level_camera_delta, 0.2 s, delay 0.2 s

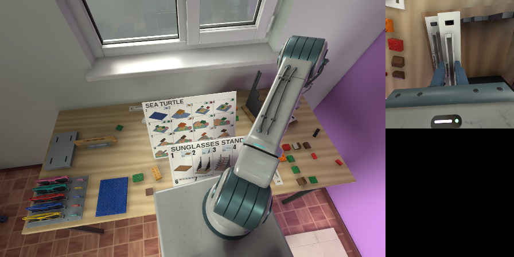R 457 768 596, 0 100 0, -41 0 91, 20. Base. Head -14 57. Camera 871, 0 84 54, 100 0 0

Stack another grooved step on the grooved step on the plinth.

R498505502500500500481 B500500500
